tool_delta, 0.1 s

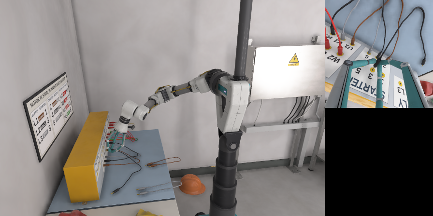R -323 698 1126, -44 90 -6, 12 0 -99, 7, tips 0 -16 199, 5 5 197, -4 5 197. Base. Camera 1675, -1 36 93, 100 3 0

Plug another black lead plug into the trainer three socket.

R492502505499504499493t500514495i492490495m510489494 B500500500
